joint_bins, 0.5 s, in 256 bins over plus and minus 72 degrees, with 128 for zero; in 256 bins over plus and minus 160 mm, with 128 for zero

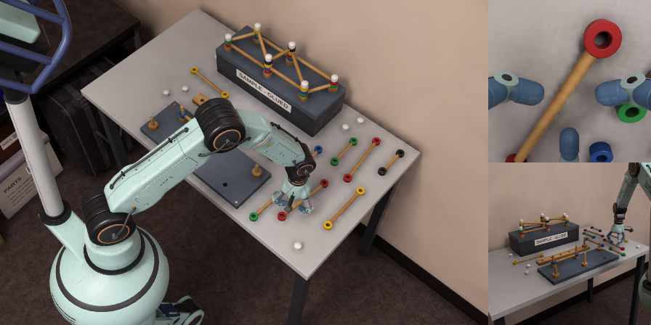R joints 23 45 93 5 35 -112, 483 -213 23, 0 0 -100, 8 100 0, 46, tips 0 -31 132, 27 16 132, -27 15 132. Torso joints 288. Base. Camera -245 -716 1576, 39 39 -83, 70 -71 -1

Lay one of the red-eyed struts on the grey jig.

128 133 126 127 126 129 34 128 141 128 117 122 128 139 121 128 128 128 128 128
